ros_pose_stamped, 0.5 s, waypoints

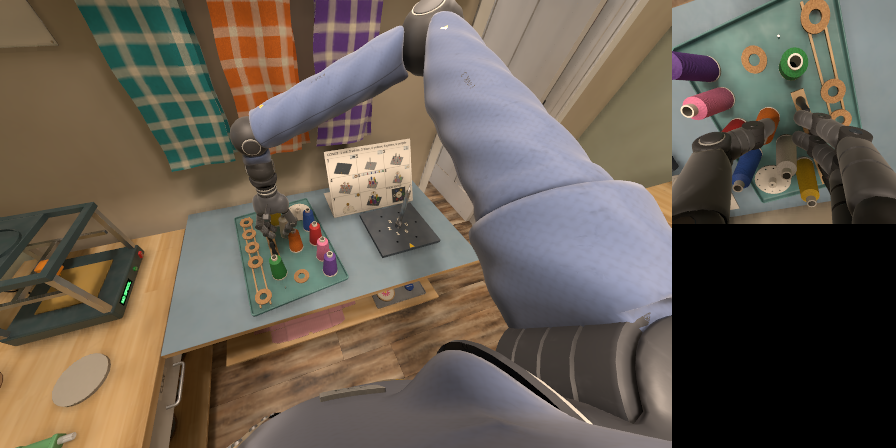R 702 0 156, -1 -1 -100, 32 95 -1, 23, tips 0 -23 177, 15 22 178, -15 22 178. Base. Camera 134 -29 763, 65 -21 -73, -31 -95 0
pose: {position: {x: 0.7020, y: 0.0000, z: 0.1563}, orientation: {x: -0.160, y: -0.987, z: 0.005, w: 0.003}}
gripper: {position: 0.0230}
thumb: {thumb_x: 0.0000, thumb_y: -0.0235, thumb_z: 0.1765}
index: {index_x: 0.0152, index_y: 0.0220, index_z: 0.1781}
middle: {middle_x: -0.0152, middle_y: 0.0221, middle_z: 0.1781}
base: {forward: 0.0000, left: 0.0000, turn_left: 0.000}

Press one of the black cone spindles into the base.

pose: {position: {x: 0.7027, y: 0.0369, z: 0.1330}, orientation: {x: -0.144, y: -0.990, z: 0.001, w: -0.001}}
thumb: {thumb_x: 0.0000, thumb_y: -0.0240, thumb_z: 0.1766}
index: {index_x: 0.0152, index_y: 0.0225, index_z: 0.1782}
middle: {middle_x: -0.0152, middle_y: 0.0226, middle_z: 0.1782}
base: {forward: 0.0001, left: -0.0001, turn_left: 0.000}
